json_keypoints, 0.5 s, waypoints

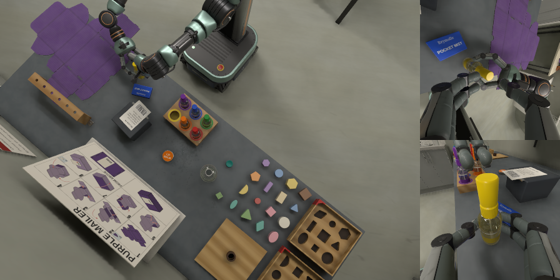R 622 -1 58, 31 83 -46, 94 -34 1, 30, tips 0 -24 145, 12 23 146, -12 24 146. L 624 24 161, 0 -61 -79, 0 -79 61, 34, tips 0 26 145, 12 -25 146, -12 -26 147. Base. Camera 838 569 1303, -13 -10 -99, -62 78 0
{"right": {"points": [585.3, -101.0, 113.1, 598.4, 7.4, 57.4, 645.6, -9.6, 57.9], "thumb": [0.0, -23.8, 145.0], "index": [11.5, 23.2, 145.8], "middle": [-11.5, 23.7, 146.0]}, "left": {"points": [624.2, 97.7, 256.4, 624.3, 2.9, 177.9, 624.1, 45.9, 144.8], "thumb": [0.0, 26.0, 145.4], "index": [11.5, -25.1, 146.4], "middle": [-11.5, -25.5, 146.9]}, "base": [0.0, 0.0, 0.000]}

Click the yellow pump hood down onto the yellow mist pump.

{"right": {"points": [585.1, -101.9, 111.8, 605.0, 4.0, 56.0, 638.5, -8.1, 56.5], "thumb": [0.0, 6.7, 130.9], "index": [11.5, 1.0, 137.6], "middle": [-11.5, -1.3, 136.7]}, "left": {"points": [624.1, 97.7, 256.4, 624.2, 3.0, 177.9, 624.0, 45.8, 144.9], "thumb": [0.0, 25.6, 145.4], "index": [11.5, -25.7, 146.4], "middle": [-11.5, -25.4, 147.0]}, "base": [0.1, 0.0, 0.000]}
